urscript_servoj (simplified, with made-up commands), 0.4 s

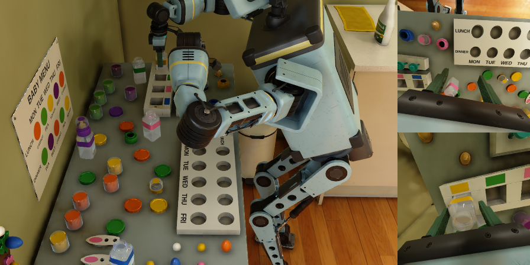R joints 116 36 -85 84 88 -94 37, 581 -218 77, 0 -1 -100, -18 98 -1, 68. L joints 132 55 -79 131 -69 101 -101, 360 221 194, 0 0 -100, 0 100 0, 68. Torso joints 393. Base. Camera 92 1408 1050, 15 -76 -63, -98 -20 0
right: servoj([2.0190, 0.6266, -1.4808, 1.4637, 1.5277, -1.6420, 0.6510])
right: rq_move(97)
left: servoj([2.2954, 0.9631, -1.3764, 2.2832, -1.2061, 1.7710, -1.7691])
left: rq_move(97)
set_torso([0.393])
set_base([0.000, 0.000, 0.0000])

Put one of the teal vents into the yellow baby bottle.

right: servoj([2.0448, 0.6242, -1.4638, 1.4601, 1.5447, -1.6766, 0.6422])
left: servoj([2.2872, 0.9370, -1.3963, 2.2319, -1.2363, 1.7661, -1.6600])
set_base([0.000, 0.000, 0.0001])
